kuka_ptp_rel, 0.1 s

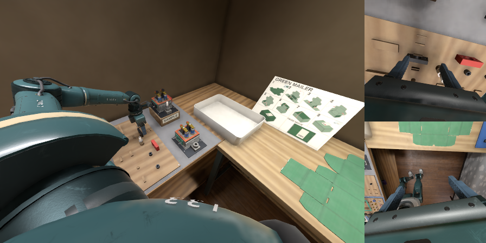R joints -13 131 40 98 -46 102 -148, 367 -310 493, 0 0 -100, 0 -100 0, 110. L joints 74 87 -101 86 -89 63 -16, 349 560 61, 0 0 -100, -27 -96 0, 76. Torso joints 478. Base. Head 38 42. Camera 95 52 582, 58 46 -67, 62 -79 0

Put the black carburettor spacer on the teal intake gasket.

L: PTP_REL {A1 -0.35, A2 0.12, A3 -0.06, A4 -1.01, A5 0.63, A6 -0.36, A7 -1.30}
